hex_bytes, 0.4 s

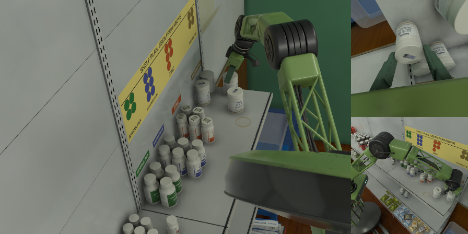R 99 1063 1596, -31 94 14, -40 0 -92, 60. Base. Camera 1145, -7 61 79, 99 11 0

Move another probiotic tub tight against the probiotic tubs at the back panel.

69A87C74B80080080080D800800800
